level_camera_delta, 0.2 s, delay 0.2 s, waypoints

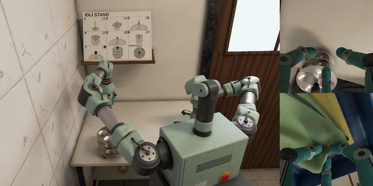R 342 923 1086, 9 100 0, 86 -7 51, 18, tips 0 -17 146, 14 8 146, -14 9 146. L -198 739 1116, 0 100 0, 63 0 78, 40, tips 0 28 146, 24 -14 147, -24 -14 146. Base. Camera 959, -1 51 86, 100 2 0

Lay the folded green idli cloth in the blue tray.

R499480500500500500502t500500500i500500500m500500500 L500500500500500500501t500500501i500500500m500500501 B500500500
